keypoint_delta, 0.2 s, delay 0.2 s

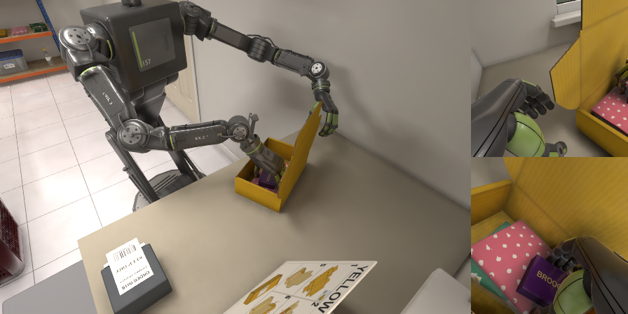R 120 619 576, 3 100 4, 95 -2 -33, 69, tips 14 2 124, 21 85 125, 4 86 124, -12 89 121, -27 89 109. L 295 540 744, -34 86 -38, -54 15 83, 50, tips 15 -14 124, 21 -79 125, 4 -80 125, -13 -80 122, -28 -82 109. Base. Camera 1460, 0 67 74, 100 0 0

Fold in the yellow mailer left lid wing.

R497518499502499500493501503t501505501i500501500m500500501r500500500l500502500 L454508502515504482512496493t500499500i500500500m500500500r500500500l501500500 B500500500
